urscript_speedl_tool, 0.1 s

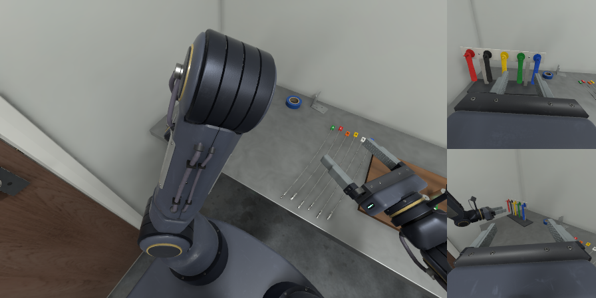R 271 357 235, -39 7 92, 92 5 39, 110. L 12 427 503, 54 9 84, 84 1 -54, 55. Camera 578, 0 82 57, 100 0 0

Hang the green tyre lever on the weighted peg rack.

halt
